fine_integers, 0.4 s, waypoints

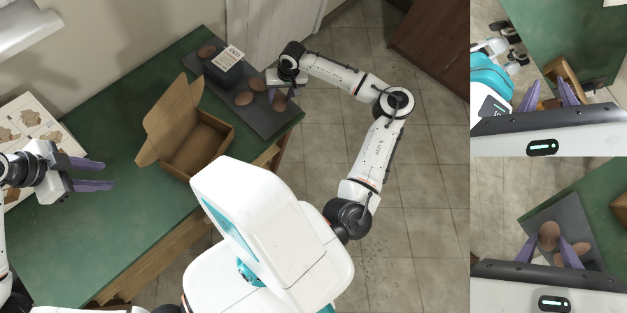R 513 -389 88, 8 -4 -100, 45 89 0, 54. L 430 219 334, 0 -47 -88, 100 0 0, 45. Base. Camera 52 79 1052, 33 -21 -92, -51 -86 1
51326,-38950,8800,7109,29682,-300,5385,43019,21911,33395,19474,19431,-4854,4512,0,0,0

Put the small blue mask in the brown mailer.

51289,-38942,11451,7127,29701,-324,5130,43027,21903,33387,19473,19429,-4850,4512,11,-7,-1
